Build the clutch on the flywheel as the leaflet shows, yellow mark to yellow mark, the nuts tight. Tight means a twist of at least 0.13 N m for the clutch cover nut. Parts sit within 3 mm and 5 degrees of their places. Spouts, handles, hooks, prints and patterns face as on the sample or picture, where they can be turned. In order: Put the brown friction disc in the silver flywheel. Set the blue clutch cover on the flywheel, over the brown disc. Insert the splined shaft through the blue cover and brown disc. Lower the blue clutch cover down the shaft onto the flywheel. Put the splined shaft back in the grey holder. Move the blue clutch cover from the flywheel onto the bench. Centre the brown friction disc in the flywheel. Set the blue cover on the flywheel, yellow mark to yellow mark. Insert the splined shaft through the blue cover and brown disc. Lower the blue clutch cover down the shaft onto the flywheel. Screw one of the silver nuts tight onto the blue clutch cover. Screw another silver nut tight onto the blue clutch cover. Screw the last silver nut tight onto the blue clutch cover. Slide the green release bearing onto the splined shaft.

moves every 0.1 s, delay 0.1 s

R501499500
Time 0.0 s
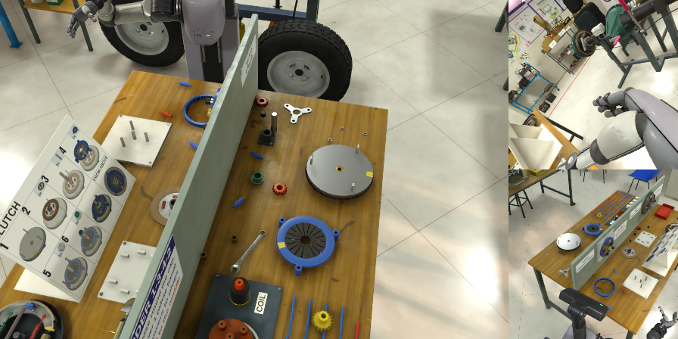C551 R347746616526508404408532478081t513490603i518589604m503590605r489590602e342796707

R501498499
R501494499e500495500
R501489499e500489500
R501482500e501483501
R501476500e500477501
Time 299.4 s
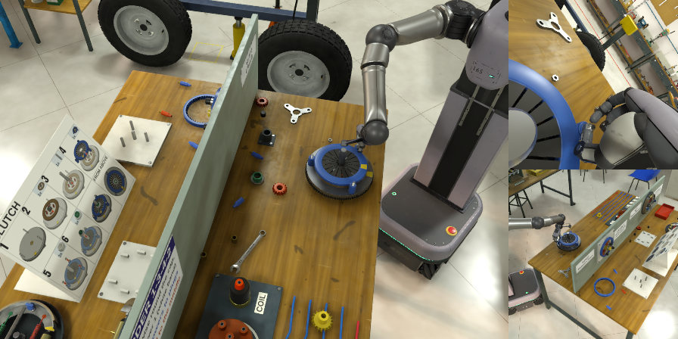C551 R584791514500600505498495600005t515526590i515551592m506536562r492534556e594716553

R501499501500503500500t500497500i501495500
Rt501503499i501496498r500500499
R501500499500503500500t500504499m500500499r500500498
R501500499500503500500t500505499i500497498m500500498
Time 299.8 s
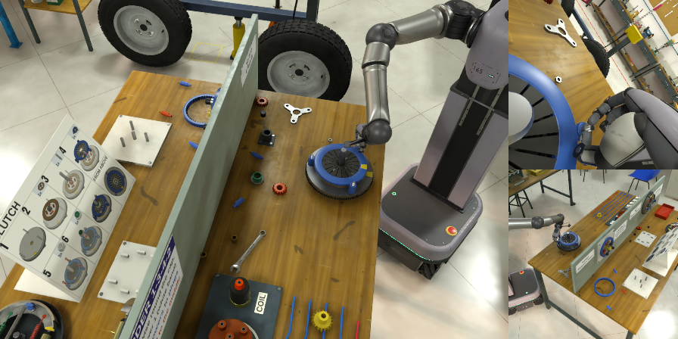C551 R584791514500600505499495600004t515525590i516547592m505536562r492534555e594716553

R501500499500504500500t500505499i500496498r500500498
R502500500500505500500t501505498i501494497m500500498
R502500500500505500500t501506498i501493497r500500498
R502500500500505501500t501507497
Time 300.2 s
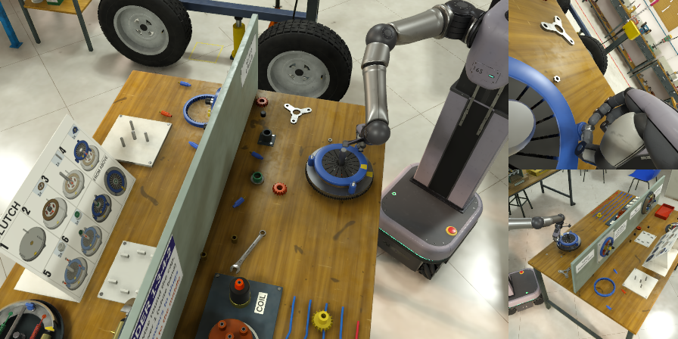C551 R584791514500600505503495600004t514526590i515547591m505536560r492534553e594716553

R501500500500505501500t501508497i501492496m500500499
R501500499500506500500
R501500499500506500500t502509496i502491495m500500499
R501500499500505500500
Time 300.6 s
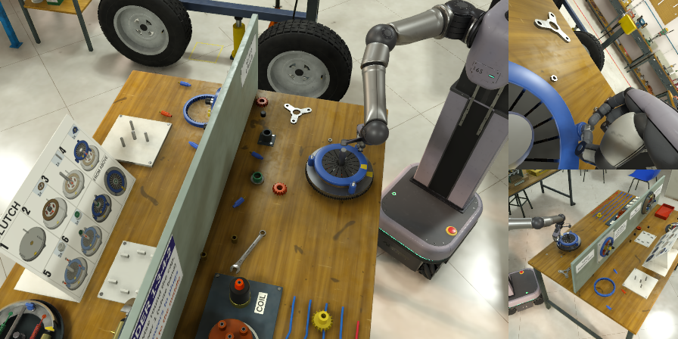C551 R584791514500600505509495599003t514526591i515547592m505536559r492534552e594717553

R501500499500505500500t502510495i502490495m500500499r500500499
R501500499500505500500
R501500499500505500500t502512495i501489494m500500499
R501500499500505500500
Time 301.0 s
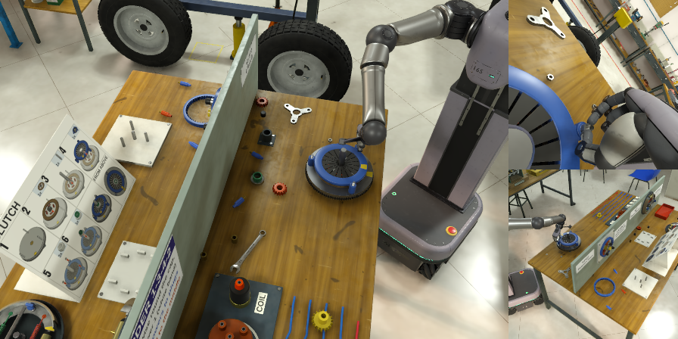C551 R584791514501600505514495599003t514526591i517547592m505536558r492534551e594717553

R501500499500505500500t502513494i501488493m500500499r500501499
R501500499500505500500t503514493i502488492
R501501499500505500500
R501501500500506500500t503515492i502487491m500501499r500500499
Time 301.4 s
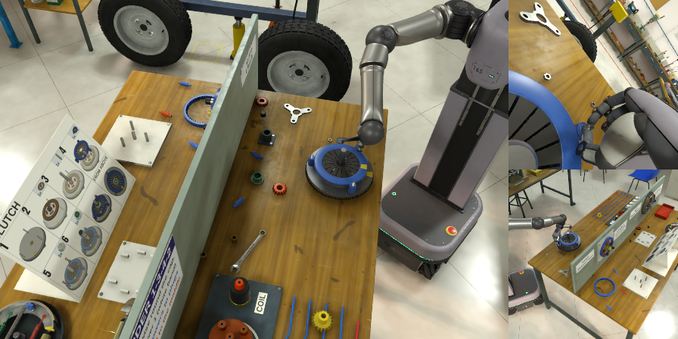C551 R584791514501600505520495598003t513526591i516547592m505536557r492535550e594718553

R501500500500506500500
R501500499500505500500t504516491i503486491
R501500499500505500500
R501500499500505500500t504517490i503485490m500500499
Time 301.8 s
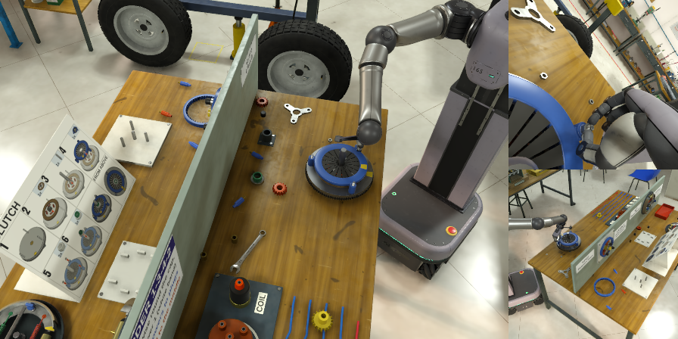C551 R584791514501600505526495596003t513526591i516547592m505537556r492535550e594718553

R501501499500505500500
R501500499500505501500t504518489i503484489r500501499
R501500499500506501500
R501500499500509500500t505519488i504483488m500500499
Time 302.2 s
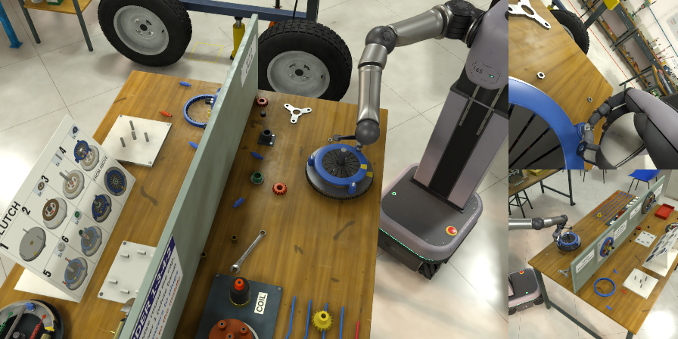C551 R584791514501600505531495595003t513527591i516547592m505537555r492536549e594718553

R501501499500512500500
R501501499500514500500t505520487i504482486r500500499
R501501499500515500500
R501501499500516500500
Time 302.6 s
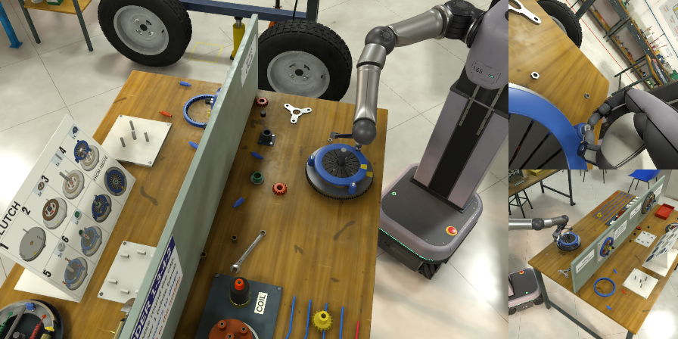C551 R584791514502600505542495591003t512527590i516547592m505537554r492536548e594719554

R501501499500517500500t507521486i505480485m500500499
R501501499500517500500
R501501499500517500500t507522485i505479484
R501501499500517500500
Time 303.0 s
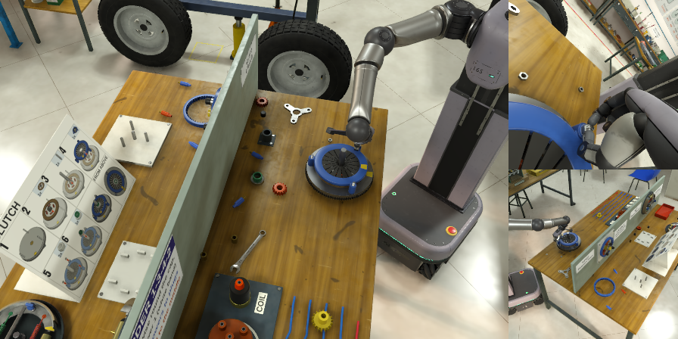C551 R584791514503600504557495582003t512527591i516547592m505537553r492536548e593720555

R501501499500514500500
hold
hold
hold
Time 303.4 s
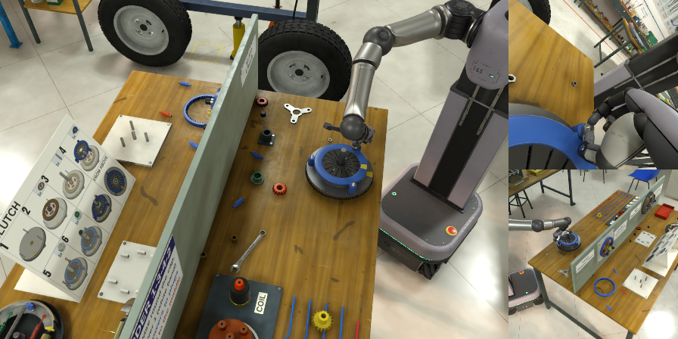C551 R584791514503600503568495573003t512527591i516547592m505537553r492536548e593721556

hold
Rt505518489i503483488r500500499
Rt502507497i501494497
Rt500499500i500501500r500500501
Rt500497500i500502500r500500501
Rt500496500i499504500
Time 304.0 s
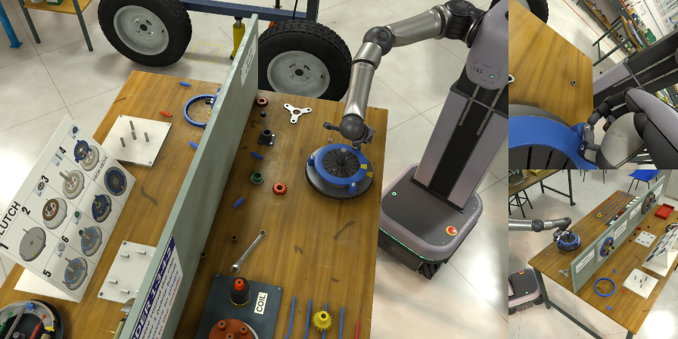C551 R584791514504600503568495573004t512526590i516548592m505537553r492536548e593721556

Rt500495500i499505500
Rt501496500i499508500m500499504r500499503
Rt501498500m500499506r500498505
Rt501500500m500499506r500498505
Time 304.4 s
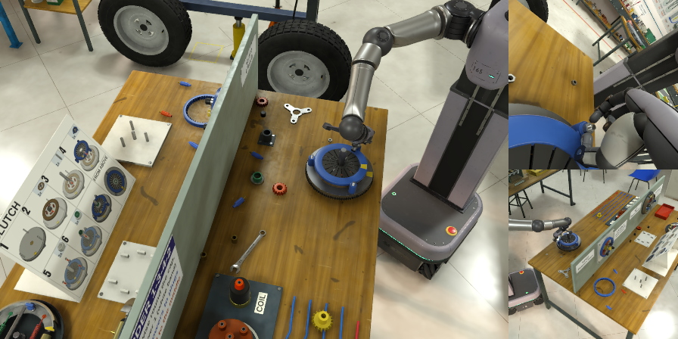C551 R584792514504600504568495573012t513521590i515556592m505536557r492535551e593721556

Rt501501500i499501499m500500505r500499504
Rr500500503
hold
Rm500500501
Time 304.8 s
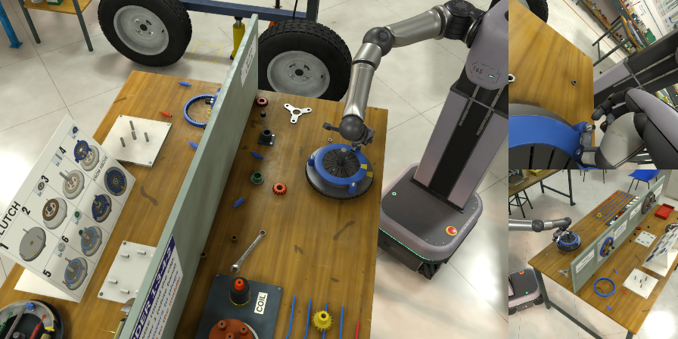C551 R584792514504600504568495573011t514522590i514557591m505536562r492534555e593721556

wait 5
R501498499500499501500
R501498499500493501500
R502498500500475501500
R502499501501455500500
R502499501501440500500
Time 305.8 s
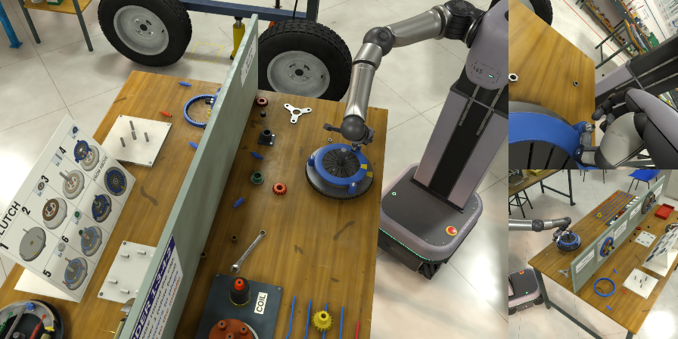C551 R584791514502600504558496581011t514522590i514557591m505536562r492534555e593720554

R501499501501433500500t500502500i500498500
R500499501501431500500t501504499i501497499
R500499501501434500500t500503500i500497500
R501499501501450500500t500503500i500496500
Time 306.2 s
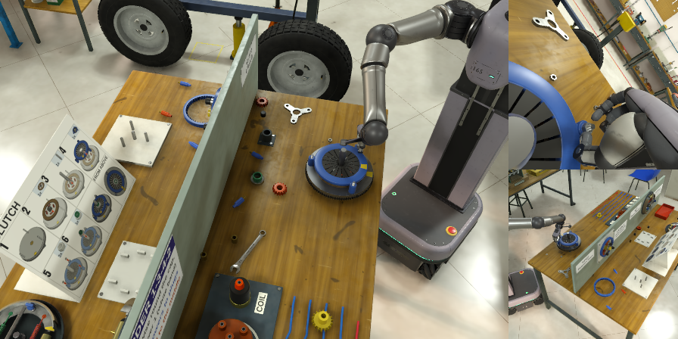C551 R584791514499600505490495599008t514525590i515555591m505536562r492534555e594714553

R501498501500470500500i500496501
R501499500500489500500t500502500i500496500
R501499500500500500500t500499500i500495500
Rt500497500i500495500
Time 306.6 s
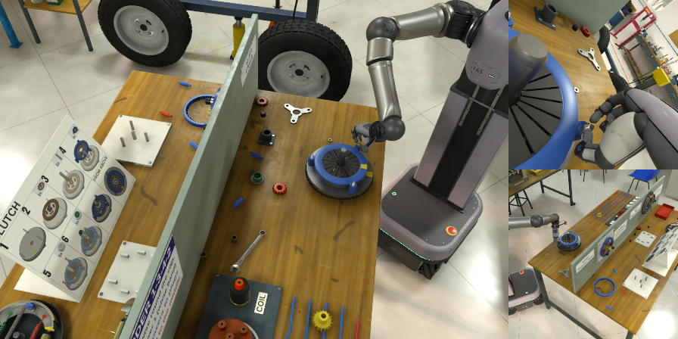C551 R584791514497600505457494590004t514526590i515550591m505536562r492534555e594711555

R501499500500503500500i500495500
Ri500495500
R502499500500502500500t501503499i501497498e499505501
R502500499t501505498i501497497m500500499r500500499e499505501
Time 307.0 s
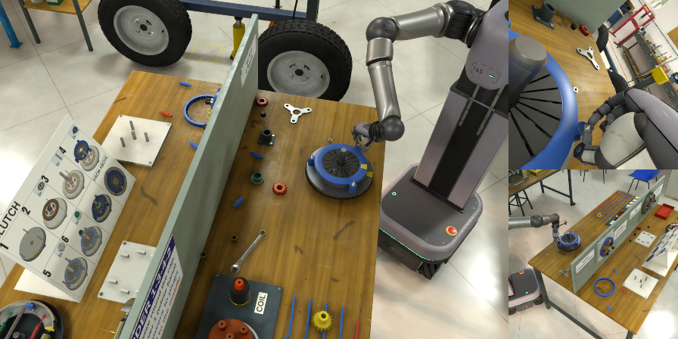C551 R584791514497600505460494591005t514524590i515546592m505536562r492534555e594712555

R502500499t501506498i501496497r500500498e499504502
R502499499500501500500i501495497m500500498e500501500
R501499500500502500500t500505499i501494497r500500498
Rt500505498i501493496m500500498
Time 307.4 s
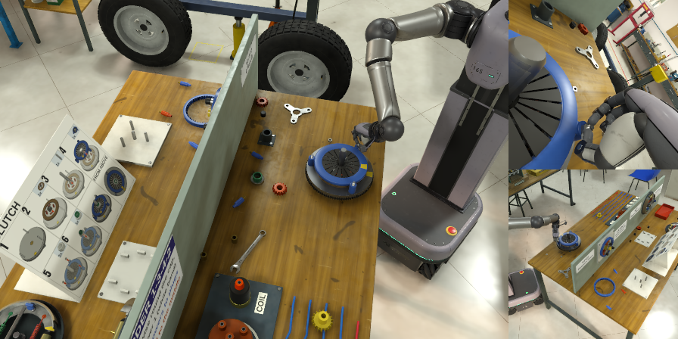C551 R584791514498600505461495592003t515526590i516547592m505536560r492534553e593713555

Rt500507498i501492496
R501500499500501500500t501508497i502491495r500500499
R502500500500501500500
Rt501509496i501490494m500501499r500501499
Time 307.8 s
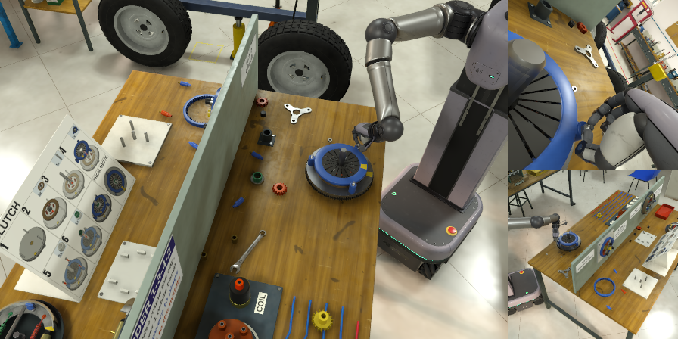C551 R584791514498600505463495593002t515526590i519546592m505536559r492534552e593713555

R501500499500501500500
R501500499500501500500t501510495i498489494m500500499
hold
R502500500500501500500t502512494i499488492m500500499r500500499
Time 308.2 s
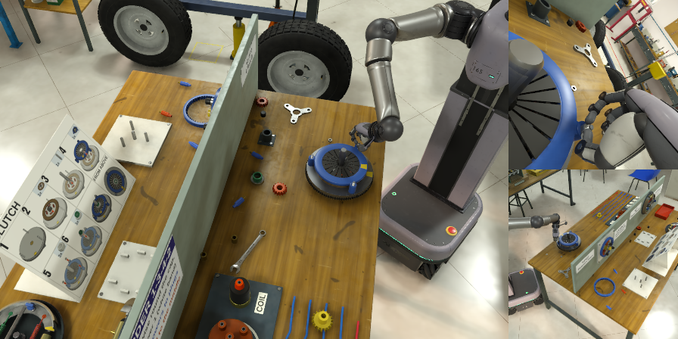C551 R584791514498600505464495593003t514526590i515547592m505537558r492535551e593713555

hold
R502500499500502500500
Rt502514493i502486491m500500499
R501500499
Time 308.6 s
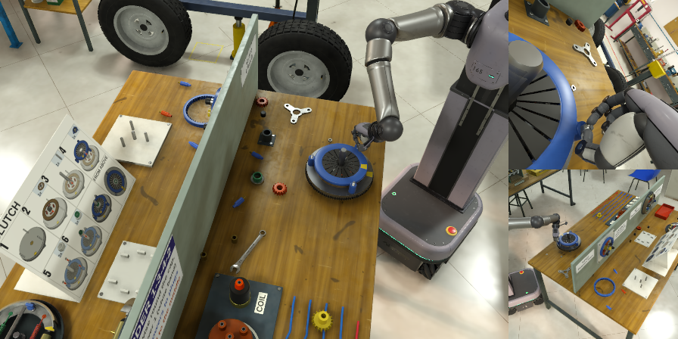C551 R584791514498600505465495594003t515526590i517547592m505537557r492535550e593713555

R501500499500501500500t502515492i502485490m500500499r500500499
hold
R502500499500501500500t503516492i503484489m500500499
Rt503517491i503484488
R502500499500502500500
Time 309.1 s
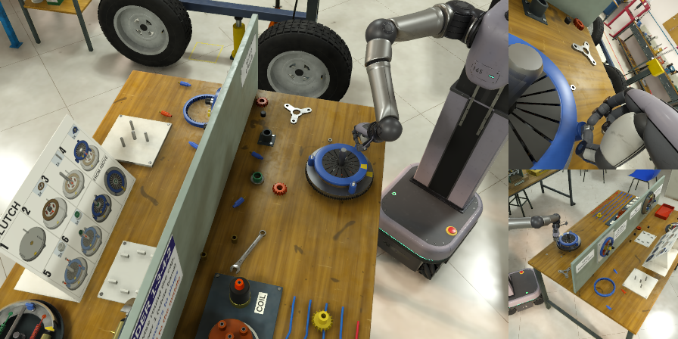C551 R584791514498600505466495594003t514527590i516547592m505537556r492535550e593713555

R502500499500505500500t504518490i504483487r500501499
R502500499500509501500
R502500499500512501500t504519489i504482486m500501499
R503500499501515500500
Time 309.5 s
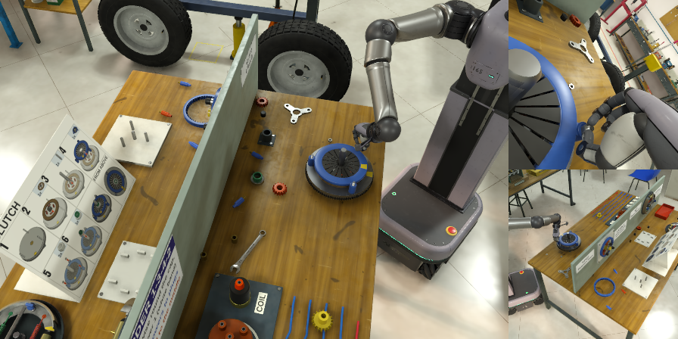C551 R584791514498600505475495597003t513527591i516547593m505537555r492536549e594714554

R503500499501516500500t506520488i505481485r500500499
R503500499500517500500
R503500499500517500500t507521487i505479484m500500499
R503500499500517500500
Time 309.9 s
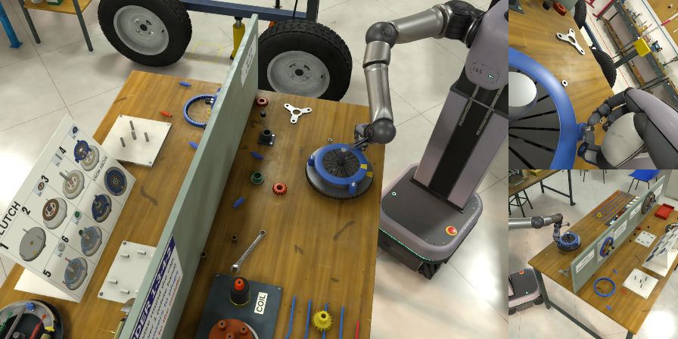C551 R583791514499600505490495599003t511527591i516547593m505538554r492536548e594715553

R504501499500517500500t508522485i505479482
R504501499500516500500
R504501499500512500500t508523484i505478481m500500499r500500499
hold
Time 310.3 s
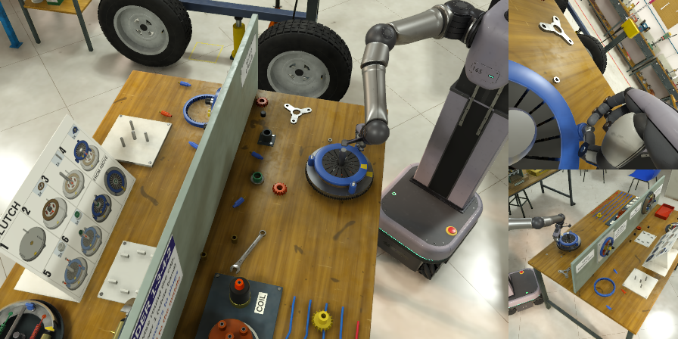C551 R583791514500600505506495600003t511527591i516547593m505538554r492536548e594716553

hold
R504501499500502500500
hold
Rt510523484
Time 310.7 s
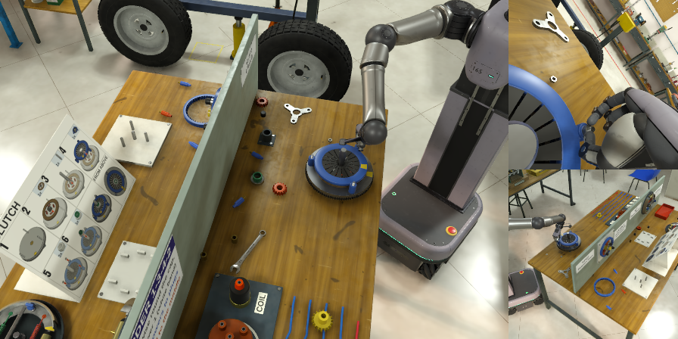C551 R583791514500600505509495599003t510527591i516547593m505538553r492536547e594717553

Rt506513493i502487492
Rt500500499i500499500
Rt500498500i500501500
Rt500497500i500503500
Rt500495500i500504499
Rt500493500i499510499m500499502r500499502
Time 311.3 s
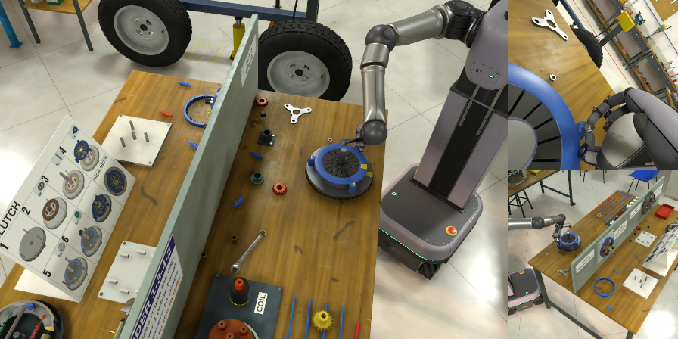C551 R584791514500600505510495599008t511524591i516550593m505538553r492536547e594717553

Rt502495500i498511499m500499506r500499504
Rt503498500i499507499m500498506r500498506
Rt503501500i499502499m500499506r500499505
Rm500500504r500500504
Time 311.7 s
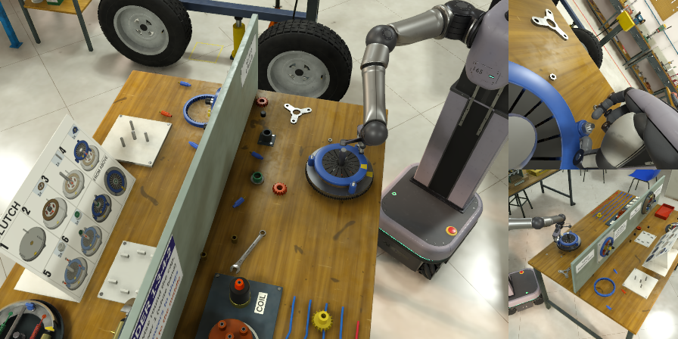C551 R584791514500600505510495599016t513519591i515560592m505536558r492534552e594717553

R501496500i500499500r500500503
R501491500i500499500m500501502
R501482500e500486502
R502473500e501477501
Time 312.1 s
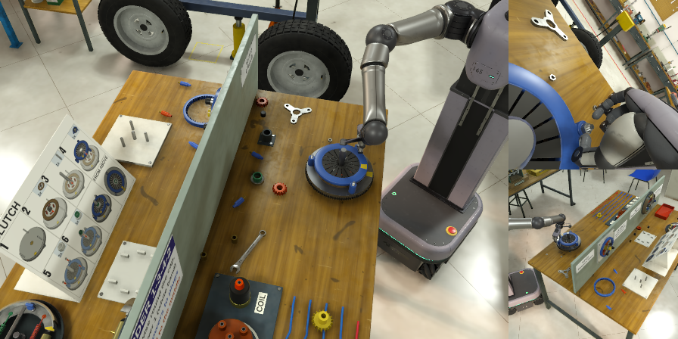C551 R584790514500600505510495599015t514520591i514559591m505536562r492534555e594716553

R502473500e502476500
R502481500
hold
hold
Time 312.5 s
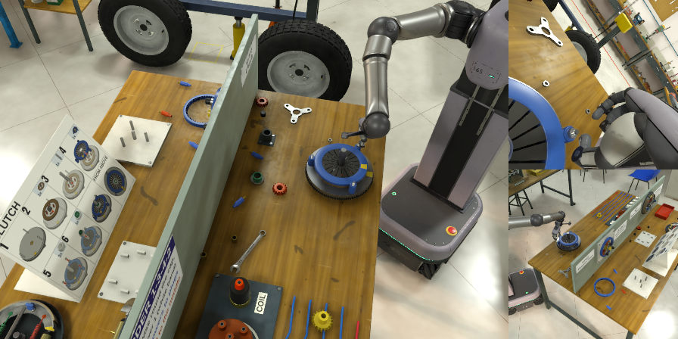C551 R584783514500600505510495599015t514520591i514558591m505537562r492534555e594709553

hold
hold
R503490507500493500500e499488506
R505482514500485500500e499475514
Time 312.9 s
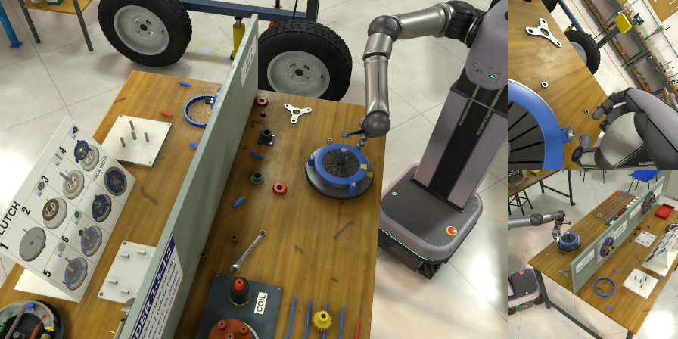C551 R584782514500600505509495599015t514520591i514558591m505537562r492534555e594709554

R507477522500479500500e498468523
R509479527500477500500
R510485531500477500500
R511491532500477500500
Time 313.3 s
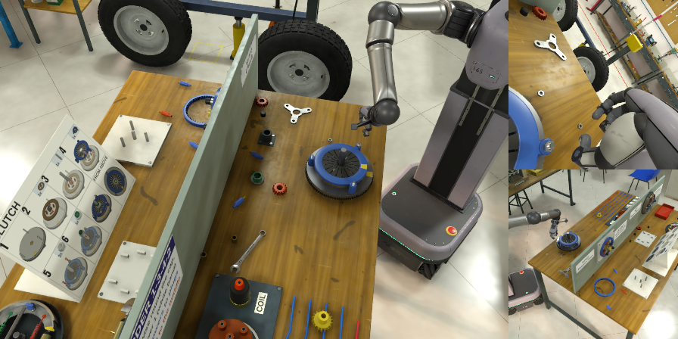C551 R587776523499600505482495598015t514520591i514558591m505537562r492534555e593700562

R513499533500476500500
R514506532500476500500
R514513530500476500500
R513518527500477500500
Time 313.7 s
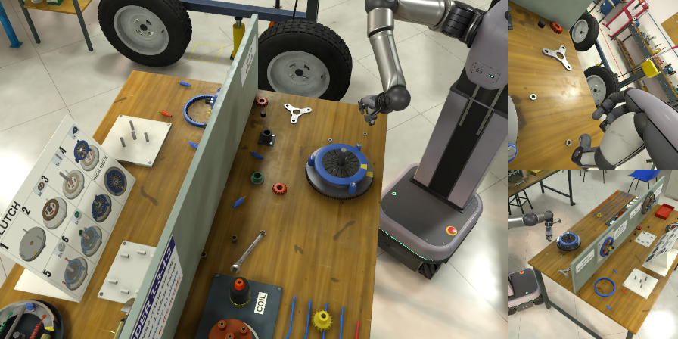C551 R590777532497600504460495591015t514520591i514558591m505537562r492534555e592697572

R513523523501477500500
R512526520501477500500
R511529517501476500500
R510530515500476499500
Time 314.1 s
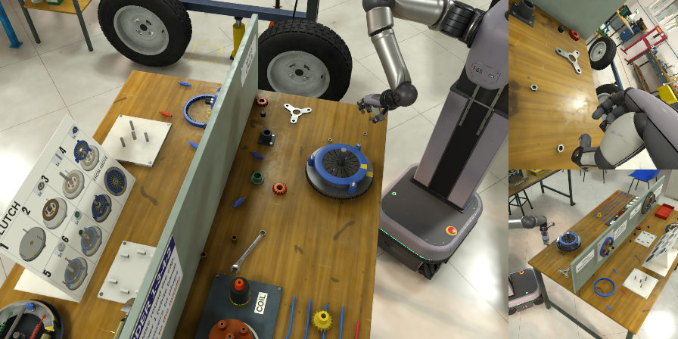C551 R594786540496600504435495576015t514520591i514558591m505537562r492534555e591698575

R509532514500476500500
R508532512500477500500
R507534510500477500500e496516498
R507532508500478500500
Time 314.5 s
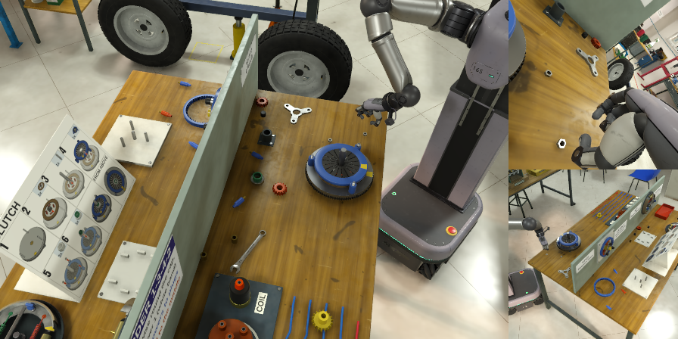C551 R595795543496600503420495559015t514520591i514558591m505537562r492534555e590702575

R505524505500483500500
hold
hold
hold
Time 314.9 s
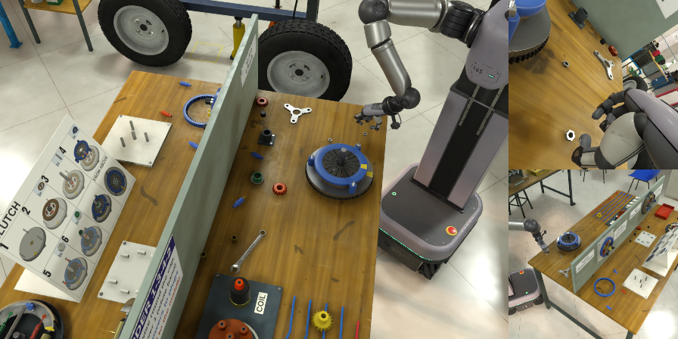C551 R596802544495600502412495547015t514520591i514558591m505537562r492534555e590706574

hold
hold
R501501500500494500500
R501504500501487500500
R501506501501482500500
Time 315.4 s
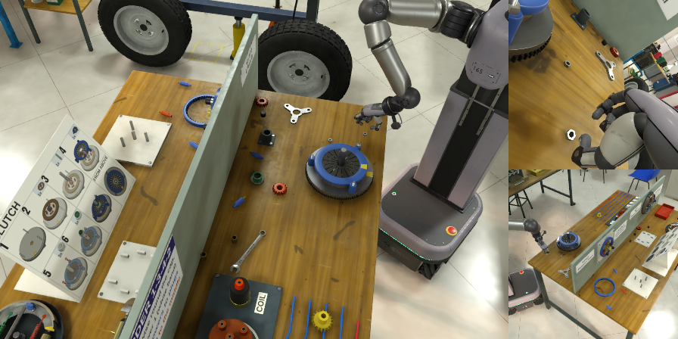C551 R597802545495600502410495542015t514520591i514558591m505537562r492534555e590705574

R501506500500480500500
R501506500500479500500
R501507500500479500500
R501509500500482500500
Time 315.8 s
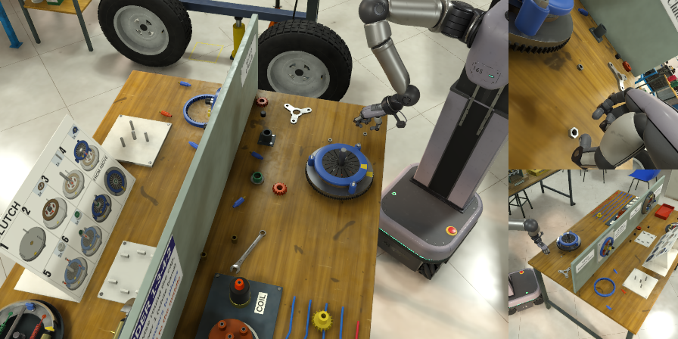C551 R597804545495600502402495521015t514520591i514558591m505537562r492534555e590705574

R501513500500485500500
R501517500
R501520500500495500500
R501515500
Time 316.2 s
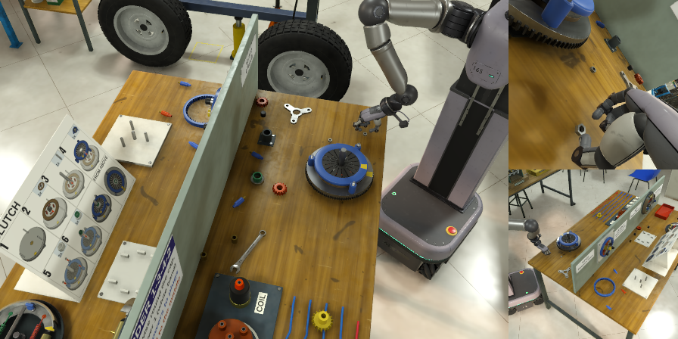C551 R597810545495600501400495508015t514520591i514558591m505537562r492534555e589707573

R501509500
hold
hold
hold
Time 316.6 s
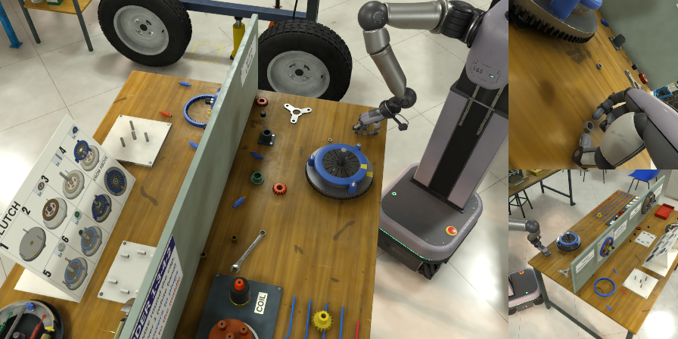C551 R597811545495600501400495507014t514521590i514558591m505537562r492534555e589709572

Rt501503500i500496500
Rt501504500i500495500
hold
Ri501495500
Rt500502501i500495500
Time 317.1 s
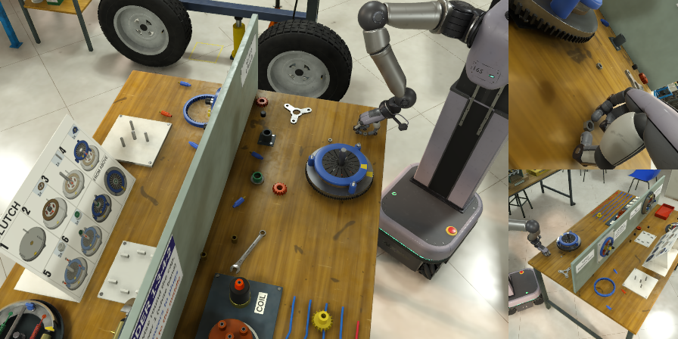C551 R597812545495600501400495507009t514524590i515554591m505537562r492534555e589709572

Rt500502501
Rt500503501i500495501
Ri500495500
Rt500499500i500499500
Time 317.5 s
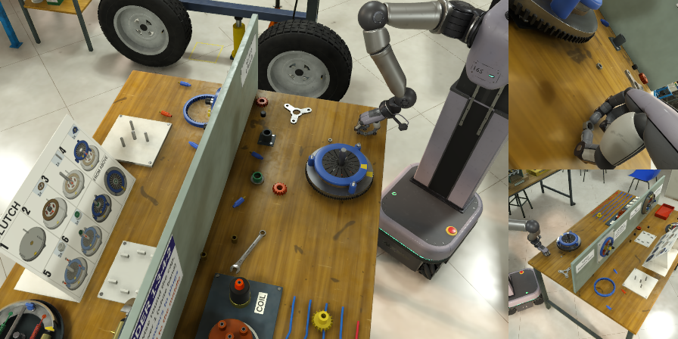C551 R597811545495600501400495507004t514526590i515549592m505537562r492534555e589709572

Rt500501499i500498499m500500499
R501501500t501504498i501497497m500500497r500500498
Rt501506498i501495497
Rm500500497r500500497
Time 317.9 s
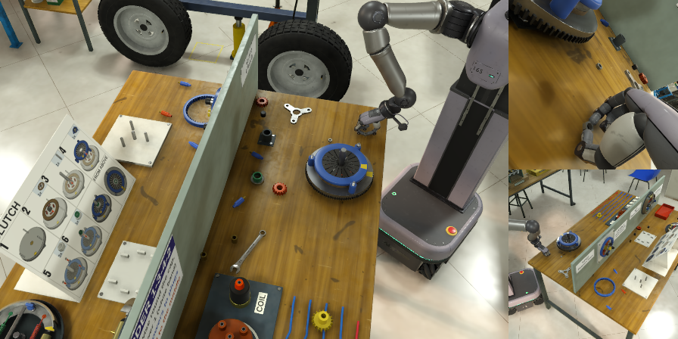C551 R597812545495600501400495507003t514527590i516548591m506537560r492534554e589709572

Rt501506498i501494498m500500497
R501499500r500500498
R501496500m500500497r500500498
R501492500r500500498e500497507
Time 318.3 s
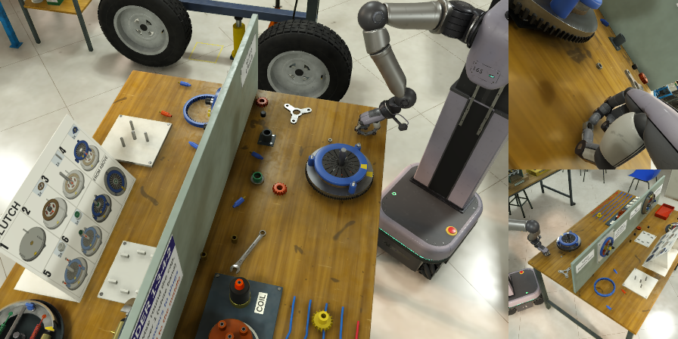C551 R597811545495600501400495508003t515527590i516547591m506537557r492534552e589709572

R500489499
R500485498500499500500m500500498r500500498
R495475494500492500500
R490464488500484500500
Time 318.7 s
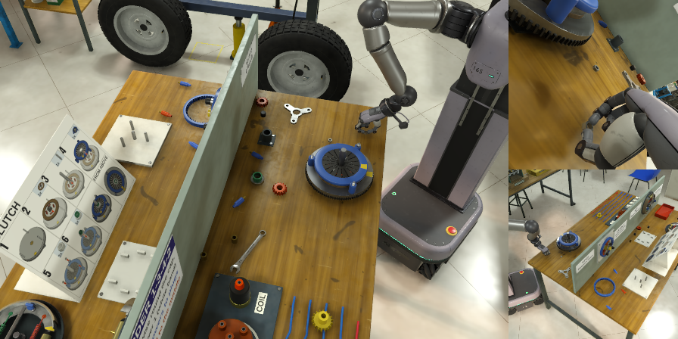C551 R596807545495600501400495506003t515527590i516547592m506537554r492534549e589706575

R485455483501478499500m500501498r500501498
R483452480501476499500
R483451478501475499500
R483452475500475500500
